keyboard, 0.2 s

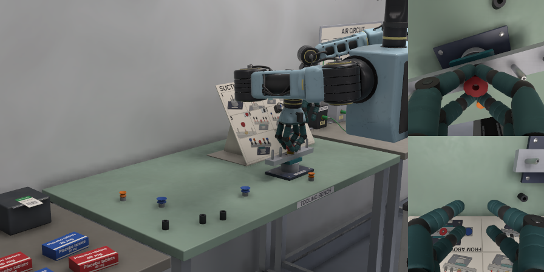R 363 452 2033, 0 100 0, -68 0 -73, 27, tips 19 -21 131, 19 22 131, -19 22 131, -19 -21 131. L 287 511 1854, 0 100 0, 87 0 49, 0, tips 19 6 129, 19 -8 130, -19 -6 130, -19 6 130. Base. Camera 602, 0 25 97, 100 0 0

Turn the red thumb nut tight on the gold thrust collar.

L> e25
